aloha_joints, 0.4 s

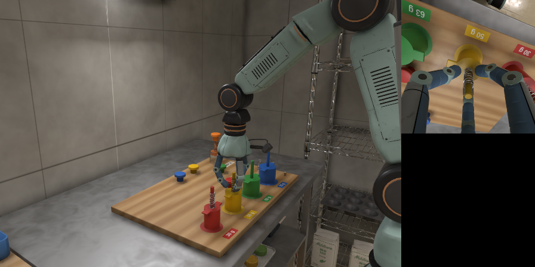R joints -4 3 118 -1 48 -80, 372 22 102, 0 -1 -100, 10 99 -1, 26, tips 0 -21 146, 18 10 146, -18 11 147. Torso joints 160. Base. Camera -92 721 477, 62 -74 -26, -76 -64 0
[-0.062, 0.058, 2.059, -0.023, 0.834, -1.391, 0.18, 0.000, -0.021, 0.146, 0.018, 0.010, 0.146, -0.018, 0.011, 0.147, 0.160, 0.000, 0.000, 0.000]

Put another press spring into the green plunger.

[-0.042, -0.016, 1.977, -0.016, 0.990, -1.418, 0.19, 0.000, -0.021, 0.146, 0.018, 0.010, 0.146, -0.019, 0.011, 0.147, 0.160, 0.000, 0.000, 0.000]
